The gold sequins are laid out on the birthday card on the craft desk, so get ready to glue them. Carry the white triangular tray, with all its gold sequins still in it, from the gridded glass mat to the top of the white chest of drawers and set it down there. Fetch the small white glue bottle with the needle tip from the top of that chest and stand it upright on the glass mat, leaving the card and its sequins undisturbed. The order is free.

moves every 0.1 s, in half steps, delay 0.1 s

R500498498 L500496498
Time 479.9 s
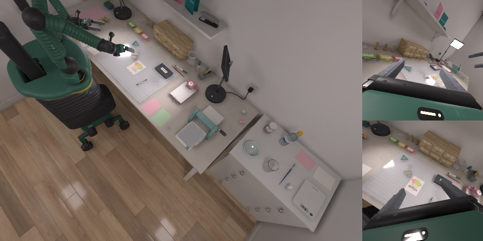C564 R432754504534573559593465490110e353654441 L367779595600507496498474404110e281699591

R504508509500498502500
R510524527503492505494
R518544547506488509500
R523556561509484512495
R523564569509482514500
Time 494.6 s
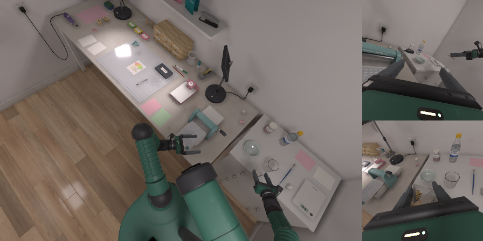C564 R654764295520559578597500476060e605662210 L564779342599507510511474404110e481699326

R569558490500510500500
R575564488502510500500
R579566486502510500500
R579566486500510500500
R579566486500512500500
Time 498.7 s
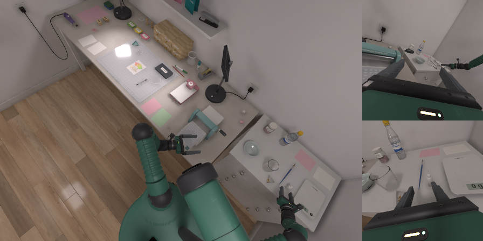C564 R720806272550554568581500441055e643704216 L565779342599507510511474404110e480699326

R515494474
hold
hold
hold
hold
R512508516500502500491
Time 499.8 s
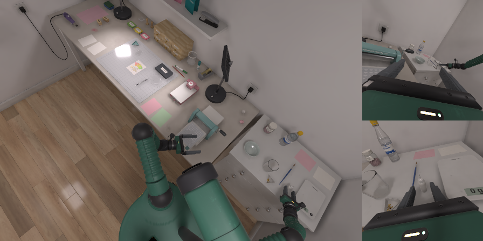C564 R730812277553553566578500438046e647715216 L565779342599507510511474404110e480698326

R515510521
R512506516
R506502507
R502498502
hold
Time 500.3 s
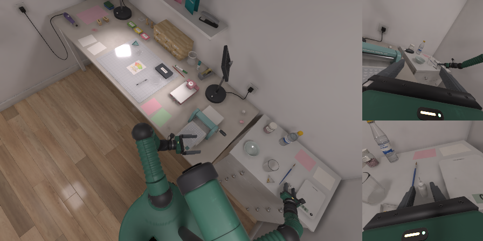C564 R733814281553553566578500438046e647720218 L565779342599507510511474404110e480698326

R500498498500500500471
hold
hold
R498496498
hold
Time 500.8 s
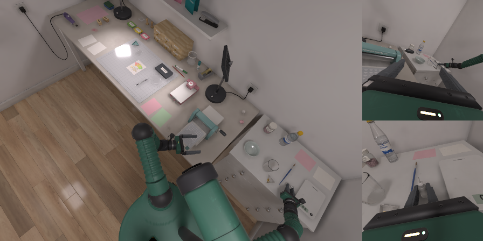C564 R733814281553553566578500438023e647720218 L565779342599507510511474404110e480698326

hold
R500496498500500500493
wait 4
R498476498
R498450498
R496424499
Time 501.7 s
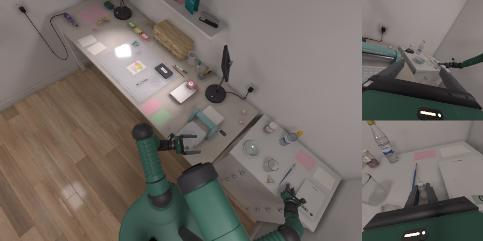C564 R733809281553553566578500438023e646716217 L565779342599507510511474404110e480698326

R486410501500498500500
R461408510500492500500
R437416519500488500500
R416426526500486500500e458422507
R406436530500484502500e455428507
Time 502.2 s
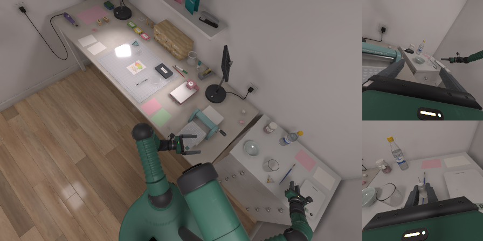C564 R722788285549553569582499443023e638695217 L565779342599507510511474404110e480699326

R402440531500484502500
R404442530500484500500
R412446527500484500500
R419452523500484502500
R431458521500486502500
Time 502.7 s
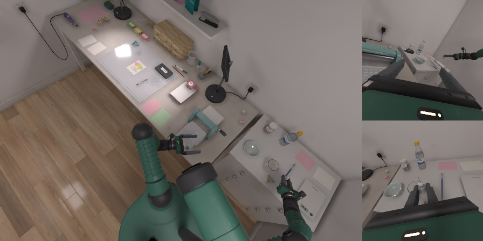C564 R700775292541553575588499453023e628681217 L565779342599507510511474404110e480699326

R442464516500490500500
R465478509500494500500
hold
hold
hold
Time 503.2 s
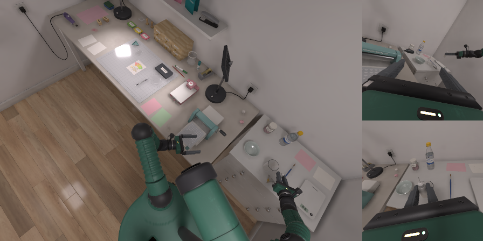C564 R690769295536553577591500458023e622674215 L564779342599507510511474404110e480699326

hold
hold
B500502501
B500506503
B500512507
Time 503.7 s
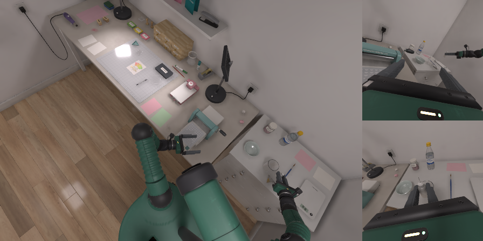C564 R690769295535553577591500458023e622674215 L564779342599507510512474404110e480699326

B500519511
B500526515
B500533519
B500538522
B500543525
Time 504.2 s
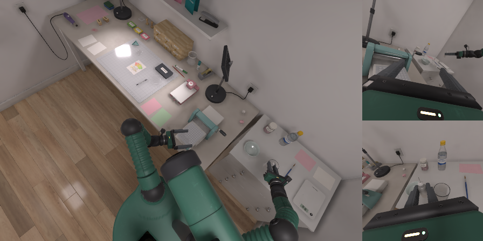C564 R674770316530553579593500464023e609674233 L545779355598507516518474405110e461699334

B500548529
B499554532
B499558534
B499561536
B499564538
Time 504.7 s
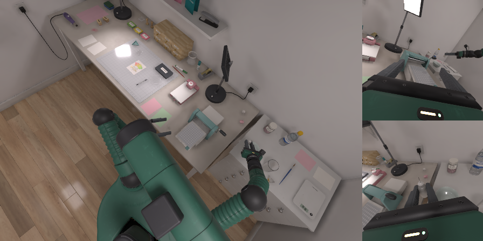C564 R642770350522553582597500475023e591674256 L510779374596507527528474408110e433699343

B498568539
B498570540
B499571541
B499571542
B498571542
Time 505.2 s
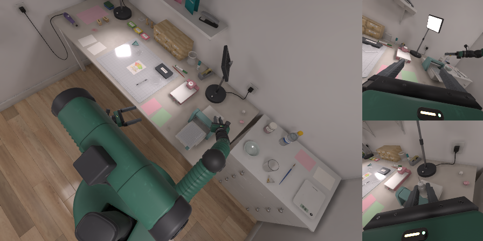C564 R591769391509553584599500490023e556674290 L457779395591507542542474413110e387698352

B498571542
B498571541
B498569540
B499566539
B499563538
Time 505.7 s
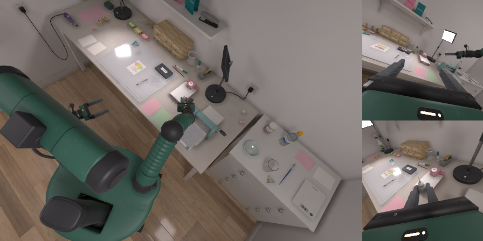C564 R528769427494553585600500507023e506674324 L395780407582507557556473422110e329698353

B499560535
B499556533
B499551530
B499546527
B500541524
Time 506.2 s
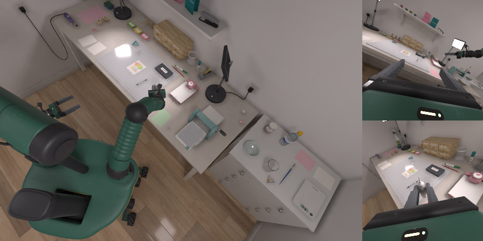C564 R480769445484553583598500519023e471674340 L350780410575507566565473429110e292698347

B500536521
B500529517
B500523514
B500517510
B500510506
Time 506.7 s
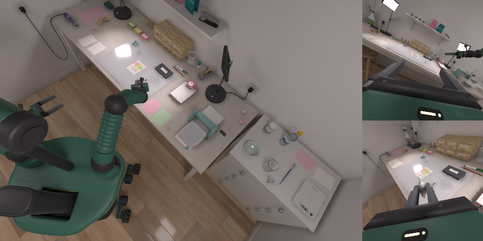C564 R456769452479553582597500525023e455675347 L328780409571507570569473433110e275698344

hold
hold
hold
hold
hold
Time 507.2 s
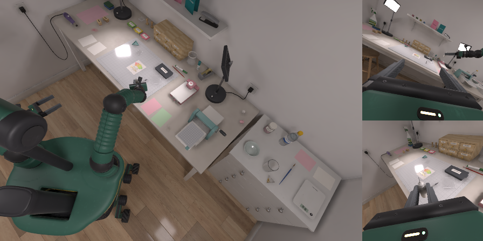C564 R454770453478553582597500526023e452675348 L327779408570507571570474434110e272698343

R496500499
R500520508
R504542518
R503564526
R505578532 L504496499
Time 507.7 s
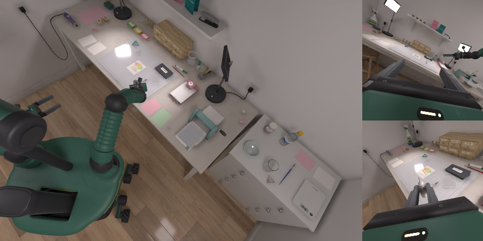C564 R453776456478553582597500526023e452678351 L326779408570507571570474434110e272699343

R503586534
R503588534
R503584532
R503578526
R504568520
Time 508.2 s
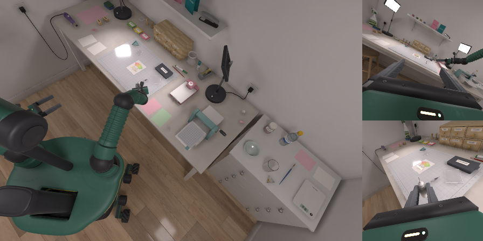C564 R454801466478553582597500526023e455701366 L327779409570507571570474434110e272698343

R503560514
R502550508
R500540502
R502530500
R502522498
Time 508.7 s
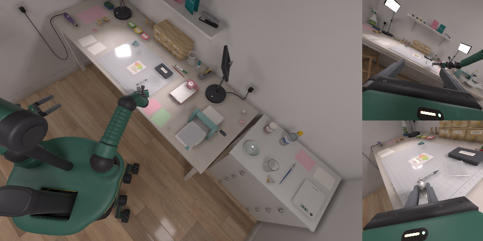C564 R454814468478553582597500526023e456713370 L327779409570507571570474434110e272698343

R501516496
R502508498
R502504498
hold
hold
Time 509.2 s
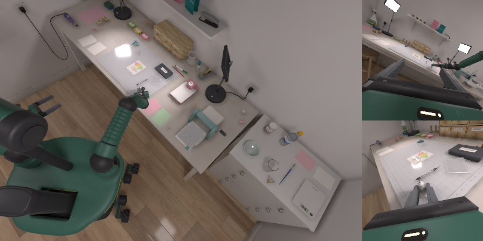C564 R454817468478553582597500526023e456716371 L327779409570507571570474434110e272698343

R500498498500500500532
hold
hold
hold
R502496498
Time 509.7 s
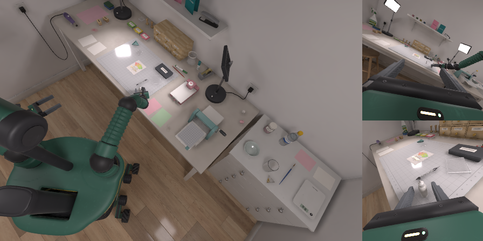C564 R454818468478553582597500526055e456716371 L327779409570507571570474434110e272698343

hold
R504488489
R508474472
R512458452
R516448441
R518446439
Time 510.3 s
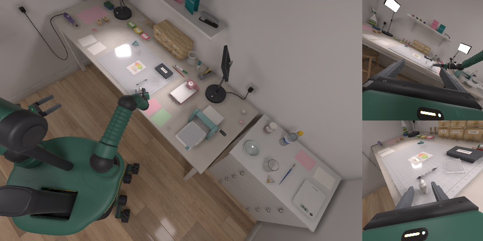C564 R456810460479553582597499525055e457706367 L327779409570507571570474433110e272698343

R517450443
R514458450e499454478
R511464457
R506474470
R505486485
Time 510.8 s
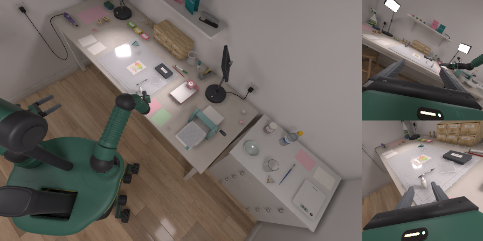C564 R459800448479553582597500525055e458694361 L327779408570507571570474434110e272698343

hold
hold
hold
hold
hold
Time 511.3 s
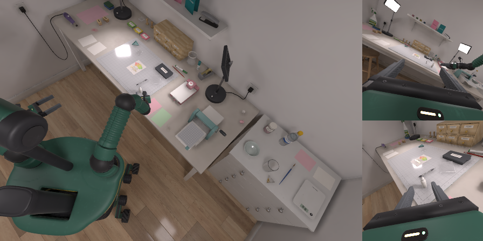C564 R459800448478553582597500526055e458693361 L327779409570507571570474434110e272698343

hold
hold
hold
hold
hold
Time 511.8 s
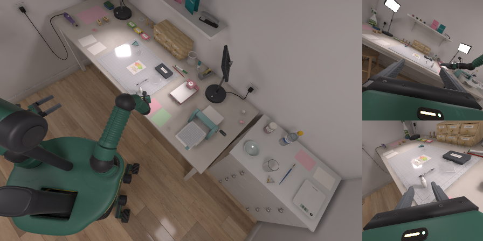C564 R459800448478553582597500526055e458693361 L327779409570507571570474434110e272698343

done
